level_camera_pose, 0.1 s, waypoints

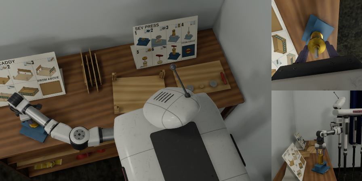R -519 1542 573, 1 100 1, 32 0 -95, 57. Base. Camera 1714, 4 90 44, 100 -4 0
R370885393501600501532500405057 B500500500

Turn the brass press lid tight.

R370885394500600501480501402067
